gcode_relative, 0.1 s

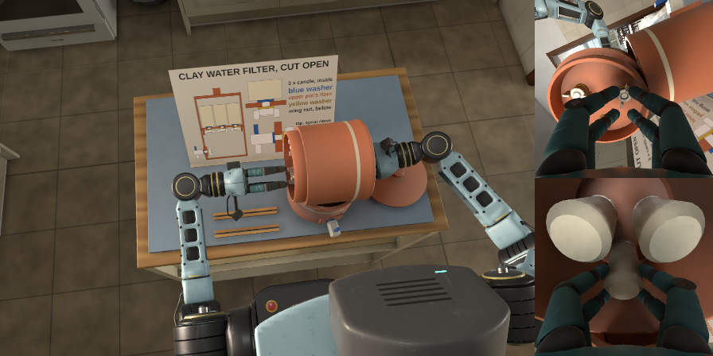R 415 -77 1030, -3 97 -24, 100 0 -10, 35, tips 18 -25 130, 19 25 131, -19 24 130, -19 -24 130. L 414 68 1033, 1 -100 -3, 36 4 -93, 10, tips 18 13 131, 19 -13 131, -19 -13 131, -19 13 131. Base. Camera 110 136 1941, 32 -4 -95, -13 -99 0

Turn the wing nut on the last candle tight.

T1 G91 G1 X0.0 Y0.0 Z0.0 A0.0 B0.0 C0.0 S20.2
T2 G91 G1 X0.0 Y0.0 Z0.0 A0.0 B11.9 C0.6 S10.1
